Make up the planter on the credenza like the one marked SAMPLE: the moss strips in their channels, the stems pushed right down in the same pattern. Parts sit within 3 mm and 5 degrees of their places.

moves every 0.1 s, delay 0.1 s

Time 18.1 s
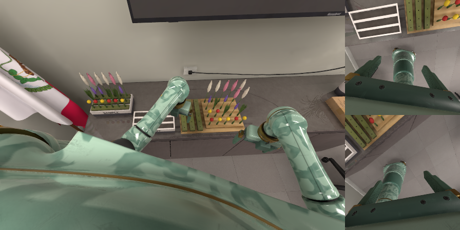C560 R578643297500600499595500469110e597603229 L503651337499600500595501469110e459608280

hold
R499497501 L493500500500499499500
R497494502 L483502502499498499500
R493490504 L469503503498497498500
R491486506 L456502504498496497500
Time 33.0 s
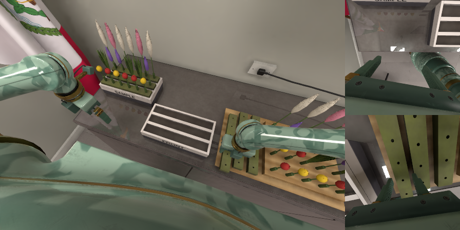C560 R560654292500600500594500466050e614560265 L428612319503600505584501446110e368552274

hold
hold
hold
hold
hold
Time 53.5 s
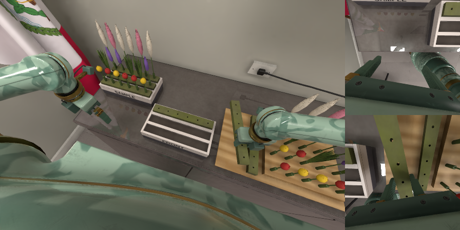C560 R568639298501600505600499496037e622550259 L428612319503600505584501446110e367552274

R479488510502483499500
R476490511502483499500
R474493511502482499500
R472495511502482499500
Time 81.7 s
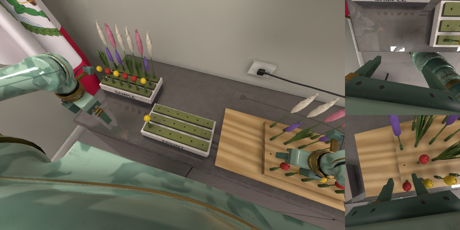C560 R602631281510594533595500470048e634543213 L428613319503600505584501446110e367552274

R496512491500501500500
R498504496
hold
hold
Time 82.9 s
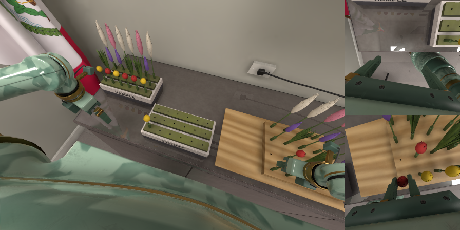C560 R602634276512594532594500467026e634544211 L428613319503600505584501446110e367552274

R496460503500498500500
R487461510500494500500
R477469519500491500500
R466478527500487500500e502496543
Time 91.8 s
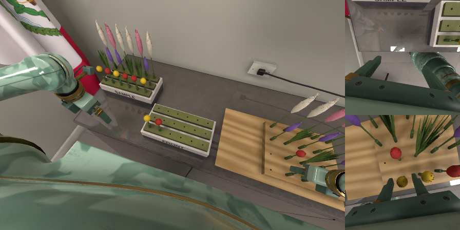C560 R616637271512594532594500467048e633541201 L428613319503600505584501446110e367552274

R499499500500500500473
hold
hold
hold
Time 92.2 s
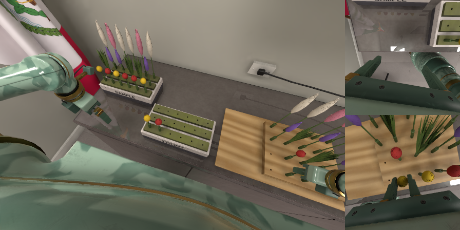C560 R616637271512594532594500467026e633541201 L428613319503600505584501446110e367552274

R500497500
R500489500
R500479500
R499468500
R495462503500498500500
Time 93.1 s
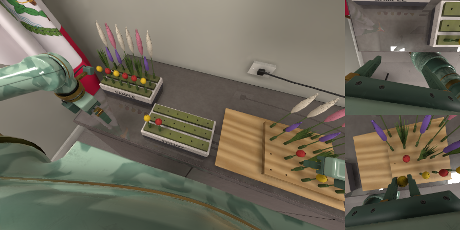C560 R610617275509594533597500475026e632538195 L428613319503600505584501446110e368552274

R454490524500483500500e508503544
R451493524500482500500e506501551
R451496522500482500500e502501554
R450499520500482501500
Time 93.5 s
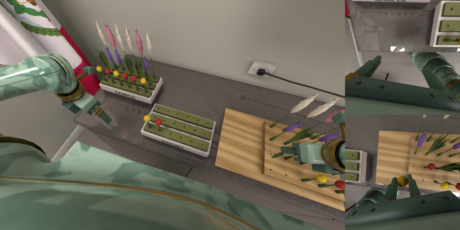C560 R590612286501594534600499500026e635539214 L428613319503600506584501446110e367552274

R450499519500483501500
R449500518500483500500
R449501516500483500500
R448502514500483501500
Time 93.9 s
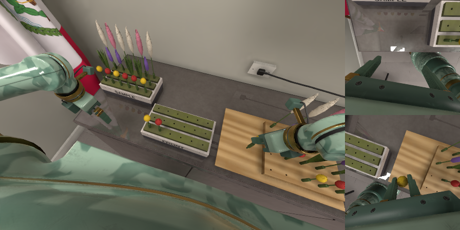C560 R568612294491594533596499527026e632541239 L428613319503600505584501446110e367552274

R448503513500483501500e475504551
R448502512500483501500e471503548
R447502511500483500500e469504545
R448503509501484500500e466506541
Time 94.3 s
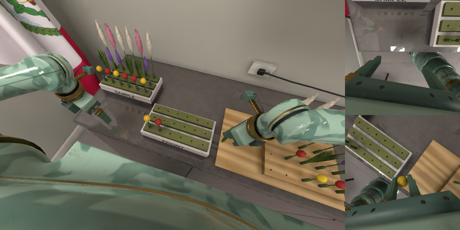C560 R545613300483594529586500551026e621543262 L428613319503600505584501446110e367552274

R448503509501483501500
R448502510500483501500
R448502510500483500500
R449502510500483500500
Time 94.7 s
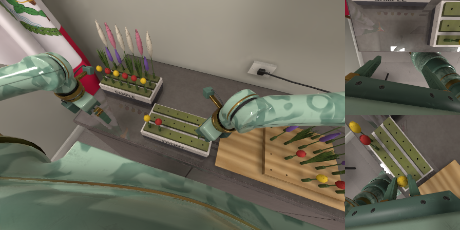C560 R521614304476594524570500571026e604545279 L428612319503600505584501446110e367552274

R451502510500485501500
R457501509500488501500
R470501508501493501500
R482500506501497501500
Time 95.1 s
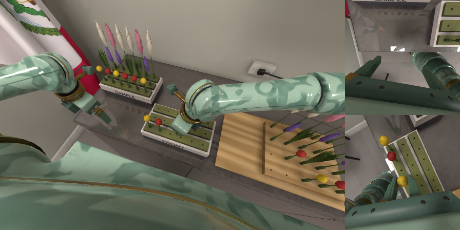C560 R500615308471594517552500585026e586547289 L428612319503600505584501446110e368552274

R493500502
R499500500500500500500
hold
hold
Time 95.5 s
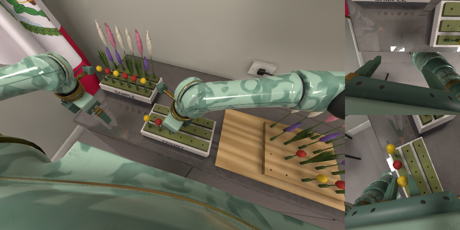C560 R495616310470594517549500587026e582548291 L428612319503600505584501446110e367552274

hold
R501502500
R501504500
R500505499
R500505499
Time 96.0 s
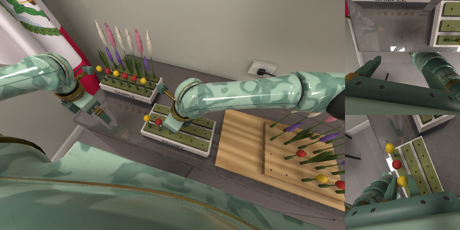C560 R495617310470594517550500587026e582549291 L428612319503600505584501446110e368552274

R500504500
R500504500
R500505500
R500505500
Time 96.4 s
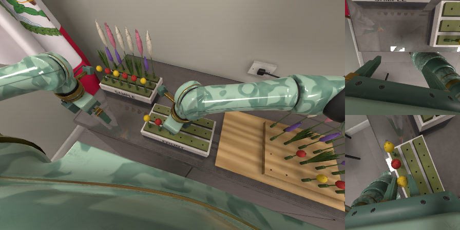C560 R495619310470594517550500587026e581551290 L428612319503600505584501446110e368552274

R500505499
R500505499
R500505500
R501505500
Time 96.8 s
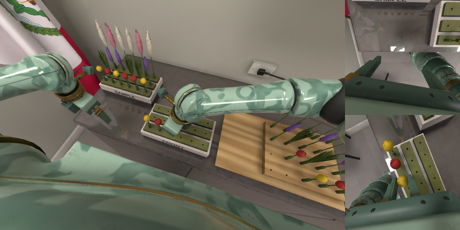C560 R495621310470594517550500587026e581552290 L428612319503600505584501446110e368552274

R501505499
R500504499
R500500500
hold
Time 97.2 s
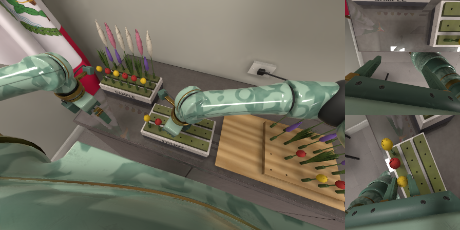C560 R495623310470594517550500587026e581553290 L428612319503600505584501446110e367552274

hold
hold
hold
hold
R500500499500500500522
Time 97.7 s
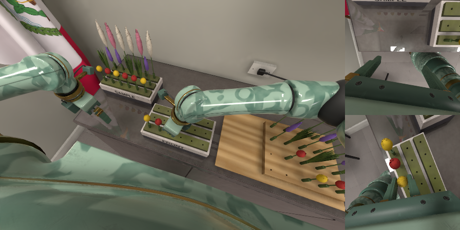C560 R495623310470594517550500587026e581553290 L428612319503600505584501446110e368552274

hold
hold
R500499500
R501499500
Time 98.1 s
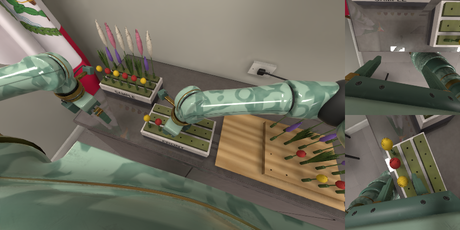C560 R495623310470594517550500587048e581553290 L428612319503600505584501446110e368552274

R506501497500504500500
R512502494500510500500
R517503492500514500500
R520505491500517500500
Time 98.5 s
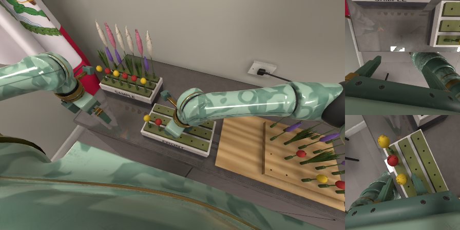C560 R498623308472594519556500583048e583554289 L428612319503600505584501446110e368552274

R522505490500518500500
R524504490500518500500
R527504490500518500500
R529505490500517500500
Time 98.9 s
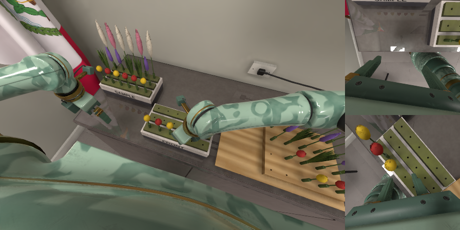C560 R508625304478594526576500565048e590555286 L428612319503600505584500446110e368552274

R533505489500518500500
R537505489500518500500
R540505488500518500500
R543505487500518500500
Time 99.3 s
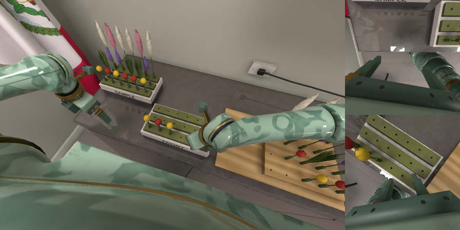C560 R522627300485594531591500542048e600557279 L428612319503600505584500446110e368552274

R547505486500518500500
R549506486500518499500
R550506486500518499500
R551506485500518500500e529493461
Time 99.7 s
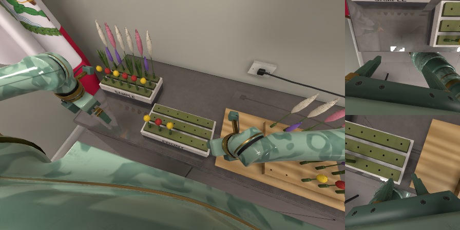C560 R542630294494594534599500515048e614558266 L428612319503600505584500446110e367552274

R552507484500518500500
R551507485500518500500
R551507485499519500500
R549506486500518499500
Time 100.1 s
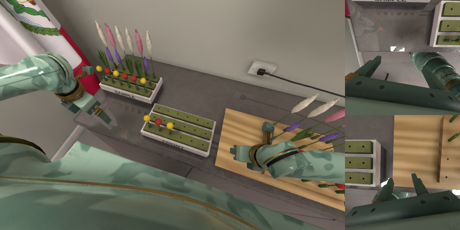C560 R565633288504594534599501488048e627555246 L428612319503600505584500446110e367552274

R547506488500518499500
R546505489500518500500
R544504492500518500500e506488473
R541503495500518500500
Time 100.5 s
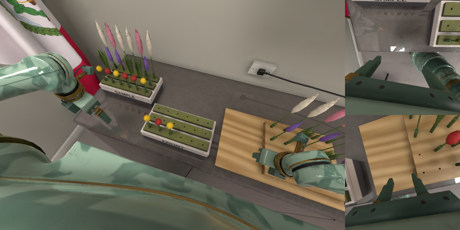C560 R586635282513594531592500461048e633551228 L428612319503600505584500446110e367552274

R538502498500518500500
R535501500500518500500
R534500503500518499500
R532499506500518500500
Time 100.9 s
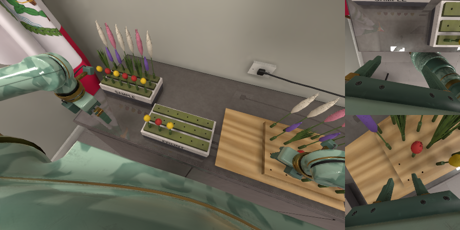C560 R604637281521594527577501437048e634548221 L428613319503600505584501446110e368552274

R531498508500518500500
R529498511500517500500
R524499511500513500500
R518500509500509499500
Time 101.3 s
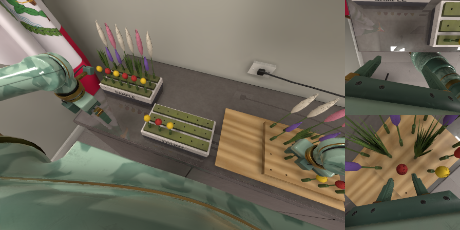C560 R617637285527594520558500418048e634547221 L428613319503600505584501446110e367552274

R510500505
hold
R500500500
hold
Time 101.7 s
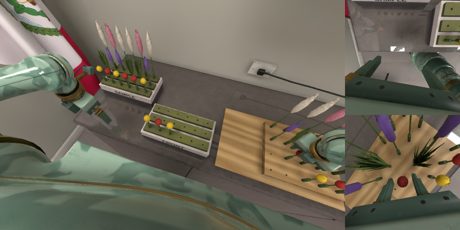C560 R623637287530594517551500414048e634547223 L428613319503600505584501446110e367552274

R500500500500500500473
hold
hold
hold
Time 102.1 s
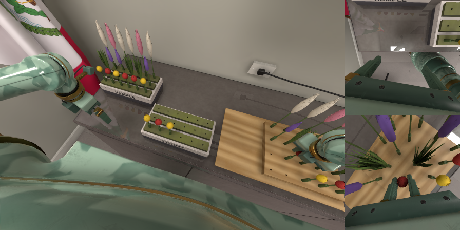C560 R623637287530594517551500414026e634547223 L428613319503600505584501446110e367552274

R500498499
R500491499
R499481500
R498470500500499500500
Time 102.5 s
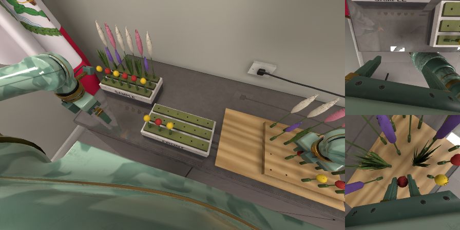C560 R622634287530594517551500414026e634546222 L428613319503600505584501446110e367552274

R496462501500496500500
R490464503500491500500
R483471505500485500500
R478477507500482500500
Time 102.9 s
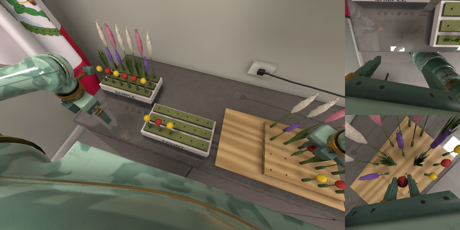C560 R619619288528594521559500420026e635542217 L428613319503600505584501446110e367552274

R476483507499482500500
R474486508500482500500e500494509
R471488508500482500500
R468490508500482500500
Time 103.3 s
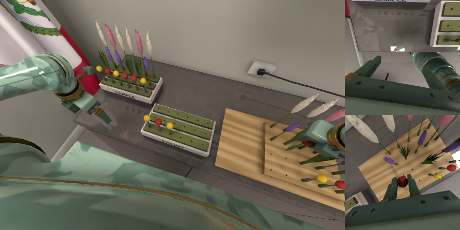C560 R608611292521594527580500439026e635539218 L428612319503600505584501446110e367552274

R465493507500482500500
R460495507500482500500
R457497508500482501500
R454499508500482501500
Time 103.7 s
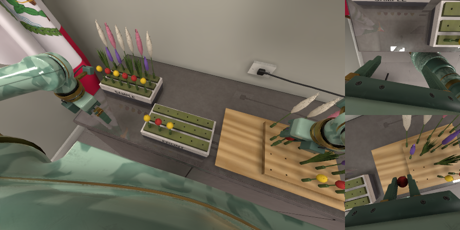C560 R591608295513594532593500463026e634539226 L428612319503600505584501446110e367552274

R451500508500482500500
R450501507500481500500
R452502506500481500500e486502540
R454502505500482500500
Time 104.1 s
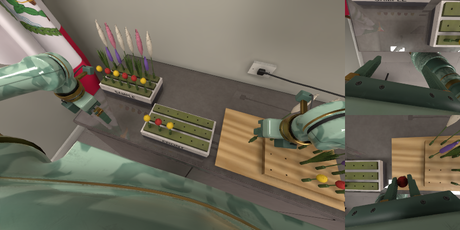C560 R568609299502594534600500495026e629541247 L428612319503600505584501446110e367552274

R455502505500482500500
R457503505500481501500
R460503504500481501500
R463503504500482500500
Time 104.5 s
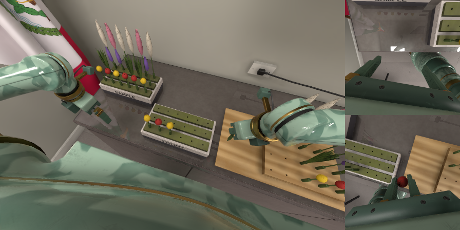C560 R551610300494594533598500520026e623543259 L428612319503600505584501446110e368552274

R463503504500482500500
R464503504500482500500
R466503503500482501500
R467503503500482501500
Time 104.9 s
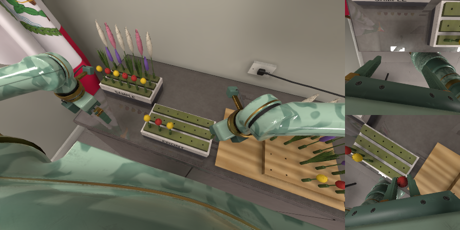C560 R535612302485594530589500546026e614545270 L428612319503600505584501446110e368552274

R467503504500482500500
R467503504500481500500
R469504504500481500500
R469504503500482500500
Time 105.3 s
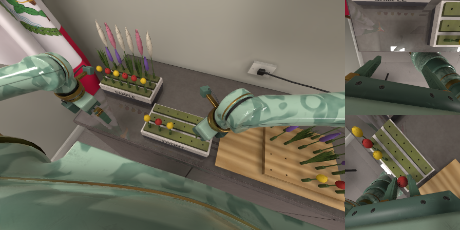C560 R520613304477594524572500569026e605548278 L428612319503600505584501446110e368552274

R470503503500483501500
R475502503500484501500
R481502502500487500500
R489501501
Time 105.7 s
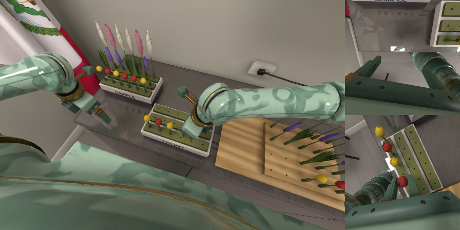C560 R508615305471594517552500585026e595550284 L428612319503600505584501446110e368552274

R496500500501498500500
hold
hold
hold
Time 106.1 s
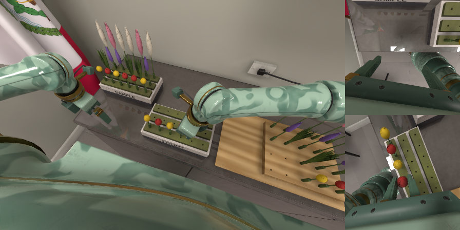C560 R506615306471594517549500587026e593551286 L428612319503600505584501446110e367552274

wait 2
R501502500
R501504500
R500505499
R500505499
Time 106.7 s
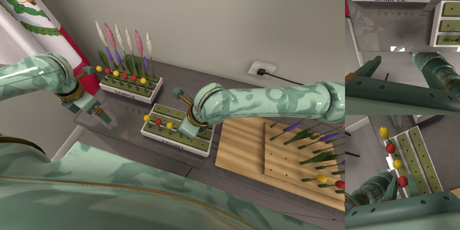C560 R506617306471594517549500587026e593552285 L428612319503600505584501446110e367552274

R500505500
R500505500
R500505500
R501505500
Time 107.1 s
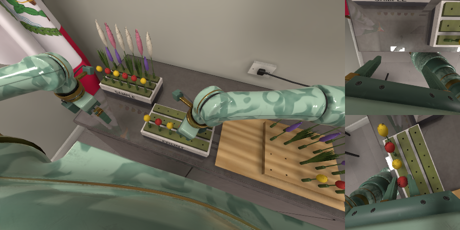C560 R506619306471594517549500587026e593553285 L428612319503600505584501446110e368552274

R501505500
R500505500
R500505501
R500505500
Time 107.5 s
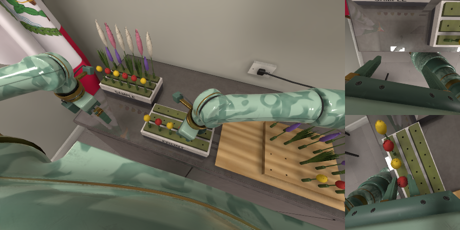C560 R506621306471594517549500587026e593555285 L428612319503600505584501446110e367552274

R500505500
R500504500
R500500500
hold
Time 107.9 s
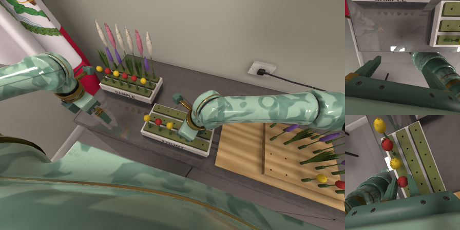C560 R506623306470594517549500587026e592556284 L428612319503600505584501446110e367552274

hold
hold
hold
hold
R500500499500500500523
